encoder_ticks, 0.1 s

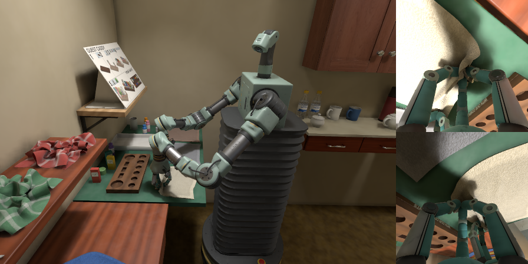R joints 48 -1 -50 76 85 -122 -25, 510 66 834, 0 20 -98, -50 85 17, 1, tips 0 -11 144, 6 4 143, -5 4 142. L joints 42 25 -44 92 95 -134 -29, 506 192 813, 1 1 -100, 50 87 1, 8, tips 0 15 144, 10 -5 143, -9 -4 142. Torso joints 410. Base. Camera 350 1054 1511, -2 -90 -43, -100 0 4
2596,2035,1475,2910,3019,662,1769,1,0,-11,144,6,4,143,-5,4,142,2522,2336,1549,3090,3131,519,1721,8,0,15,144,10,-5,143,-9,-4,142,410,0,0,2048

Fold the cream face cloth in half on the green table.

2596,2035,1475,2910,3020,662,1769,9,0,6,134,-14,-8,127,13,-7,127,2519,2333,1546,3089,3130,522,1722,0,0,-2,135,-10,6,129,11,6,128,410,0,0,2048
